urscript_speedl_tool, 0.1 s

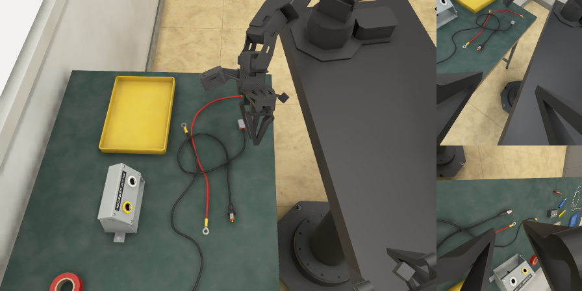R 57 613 366, -6 79 -61, 16 -60 -78, 35. L 214 529 95, -23 73 64, 94 0 34, 66. Camera 786, -2 87 49, 100 2 0

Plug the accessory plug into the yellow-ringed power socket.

speedl(in_tool([-0.051, -0.005, 0.113, 0.04, 0.13, -1.76]), a=5) # right
rq_move(121) # right
speedl(in_tool([0.000, 0.000, 0.000, 0.00, 0.00, 0.00]), a=5) # left
rq_move(0) # left
